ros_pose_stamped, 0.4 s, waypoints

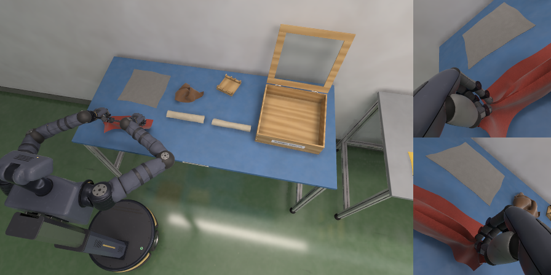R 587 -170 961, 1 5 -100, 100 -4 1, 0, tips 15 44 122, 20 57 125, 3 53 124, -12 50 122, -27 52 109. L 596 31 961, 1 -4 -100, -100 4 -1, 0, tips 18 -40 124, 26 -53 126, 3 -51 125, -12 -47 122, -28 -49 109. Base. Camera -156 -778 2341, 46 10 -88, 16 -99 -4
right_pose: {position: {x: 0.5866, y: -0.1705, z: 0.9611}, orientation: {x: -0.720, y: -0.694, z: -0.023, w: 0.016}}
right_gripper: {position: 0.0000}
right_thumb: {thumb_x: 0.0150, thumb_y: 0.0435, thumb_z: 0.1224}
right_index: {index_x: 0.0202, index_y: 0.0565, index_z: 0.1253}
right_middle: {middle_x: 0.0033, middle_y: 0.0532, middle_z: 0.1241}
right_ring: {ring_x: -0.0120, ring_y: 0.0499, ring_z: 0.1218}
right_little: {little_x: -0.0273, little_y: 0.0519, little_z: 0.1093}
left_pose: {position: {x: 0.5962, y: 0.0307, z: 0.9614}, orientation: {x: 0.693, y: -0.721, z: 0.018, w: 0.011}}
left_gripper: {position: 0.0000}
left_thumb: {thumb_x: 0.0181, thumb_y: -0.0402, thumb_z: 0.1237}
left_index: {index_x: 0.0262, index_y: -0.0529, index_z: 0.1258}
left_middle: {middle_x: 0.0030, middle_y: -0.0510, middle_z: 0.1249}
left_ring: {ring_x: -0.0125, ring_y: -0.0471, ring_z: 0.1218}
left_little: {little_x: -0.0278, little_y: -0.0489, little_z: 0.1094}
base: {forward: 0.0000, left: 0.0000, turn_left: 0.000}

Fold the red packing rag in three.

right_pose: {position: {x: 0.5928, y: -0.1716, z: 0.9919}, orientation: {x: -0.719, y: -0.694, z: -0.036, w: 0.005}}
right_thumb: {thumb_x: 0.0181, thumb_y: 0.0649, thumb_z: 0.1122}
right_index: {index_x: 0.0197, index_y: 0.0405, index_z: 0.1184}
right_middle: {middle_x: 0.0041, middle_y: 0.0474, middle_z: 0.1212}
right_little: {little_x: -0.0272, little_y: 0.0518, little_z: 0.1093}
left_pose: {position: {x: 0.6022, y: 0.0305, z: 0.9933}, orientation: {x: 0.693, y: -0.720, z: 0.030, w: 0.003}}
left_thumb: {thumb_x: 0.0190, thumb_y: -0.0671, thumb_z: 0.1108}
left_index: {index_x: 0.0200, index_y: -0.0371, index_z: 0.1187}
left_middle: {middle_x: 0.0041, middle_y: -0.0441, middle_z: 0.1215}
left_ring: {ring_x: -0.0125, ring_y: -0.0470, ring_z: 0.1218}
left_little: {little_x: -0.0276, little_y: -0.0497, little_z: 0.1094}
